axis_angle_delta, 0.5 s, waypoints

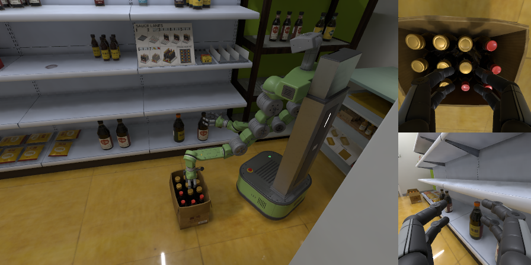R 572 231 554, 91 41 0, 41 -91 0, 64, tips 18 -40 147, 18 40 147, -18 40 146, -18 -40 146. L 271 612 325, 0 0 -100, -92 38 0, 38, tips 19 27 146, 18 -27 147, -18 -27 147, -18 27 147. Base. Camera -497 1189 1489, 61 -51 -60, -62 -78 3

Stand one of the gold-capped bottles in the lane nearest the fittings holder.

right position: 0.0 0.0 0.0; thumb: 0.0 0.0 0.0; index: 0.0 0.0 0.0; middle: 0.0 0.0 0.0; ring: 0.0 0.0 0.0
left position: -0.1 0.0 -7.7; rotation: 0.00 0.05 -1.00 7.1; index: 0.0 0.0 0.0; middle: 0.0 0.0 0.0; ring: 0.0 0.0 0.0
base: 0.0 0.0 0.0
